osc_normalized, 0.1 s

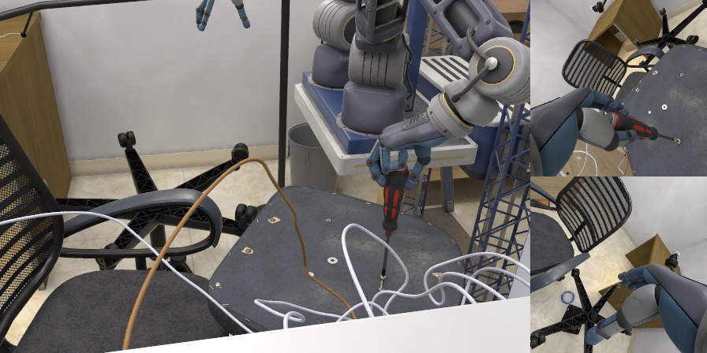R 521 8 951, 0 0 -100, 100 0 0, 81, tips 13 -10 103, 18 89 104, 3 90 105, -11 90 102. L 337 580 873, 4 -1 -100, -86 51 -5, 21, tips 12 -20 104, 19 -53 105, 5 -55 105, -8 -36 47. Camera 650 1224 1289, -16 -84 -51, -98 18 1

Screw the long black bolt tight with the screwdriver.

[0.000, 0.000, 0.000, 0.000, 0.000, 0.000, -1.00, 0.000, 0.000, 0.000, 0.000, 0.000, 0.000, 0.000, 0.000, 0.000, 0.000, 0.000, 0.000, 0.000, 0.000, 0.000, -0.006, -0.001, -0.345, 0.84, 0.000, 0.000, 0.000, 0.000, 0.000, 0.000, 0.000, 0.000, 0.000, 0.000, 0.000, 0.000]
